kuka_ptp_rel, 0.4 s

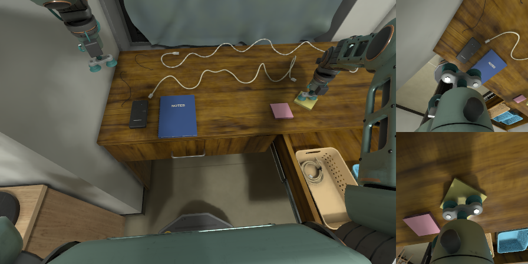R joints 113 24 -11 63 -2 -49 -24, 620 -515 792, -1 0 -100, 0 -100 0, 40. L joints 144 6 13 87 23 -56 12, 597 243 1016, 0 0 -100, 42 -91 0, 40. Torso joints 585. Camera 119 -6 1372, 53 -4 -85, -8 -100 0

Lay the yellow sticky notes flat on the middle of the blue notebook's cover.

R: PTP_REL {A1 -2.11, A2 0.33, A3 0.66, A4 -1.37, A5 -0.28, A6 0.52, A7 0.17}
R: GRIP(0.0)
L: PTP_REL {A1 -0.20, A2 -0.14, A3 0.02, A4 -0.28, A5 0.02, A6 -0.15, A7 0.03}
